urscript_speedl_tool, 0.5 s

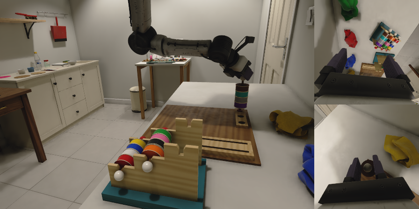R 345 176 775, 70 63 34, 43 0 -90, 32. L 139 -46 4, 0 100 0, -95 0 32, 94. Base. Camera 356, -2 35 94, 100 6 0

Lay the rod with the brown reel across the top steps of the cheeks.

speedl(in_tool([-0.003, 0.001, -0.004, -0.30, 0.34, 0.19]), a=5) # right
rq_move(167) # right
speedl(in_tool([0.000, 0.000, 0.000, 0.00, 0.00, 0.00]), a=5) # left
rq_move(0) # left
set_base([0.000, 0.000, 0.000])
